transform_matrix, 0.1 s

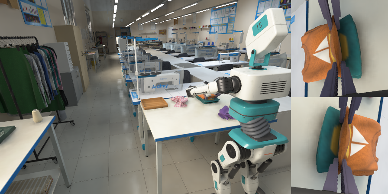R 654 -125 65, 53 26 -81, 83 7 56, 8. L 644 -5 64, 54 -36 -76, -83 -8 -56, 8. Base. Camera -823 889 743, 92 -14 -37, -17 -98 -5
right matrix: -0.198 0.828 0.525 0.654 0.964 0.067 0.258 -0.125 0.178 0.557 -0.811 0.065; gripper: 0.008
left matrix: -0.147 -0.826 0.544 0.644 -0.928 -0.075 -0.365 -0.005 0.342 -0.559 -0.755 0.064; gripper: 0.008
base: 0.000 0.000 0.000

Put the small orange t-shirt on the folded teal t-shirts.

right matrix: -0.197 0.831 0.520 0.654 0.964 0.068 0.256 -0.125 0.178 0.552 -0.815 0.064; gripper: 0.006
left matrix: -0.147 -0.833 0.533 0.645 -0.928 -0.071 -0.366 -0.005 0.343 -0.548 -0.763 0.063; gripper: 0.007
